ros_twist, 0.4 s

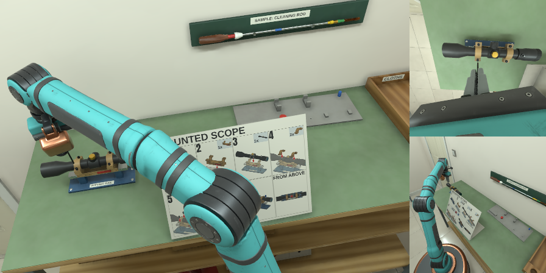R 578 551 1057, 0 0 -100, 28 -96 0, 4. Base. Camera -147 204 1757, 70 -6 -72, -15 -99 -7

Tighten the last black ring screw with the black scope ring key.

twist: {linear: {x: 0.000, y: 0.002, z: -0.024}, angular: {x: 0.00, y: 0.00, z: -0.03}}
gripper: {position: 0.004}
cmd_vel: {linear: {x: 0.000, y: 0.000}, angular: {z: 0.000}}
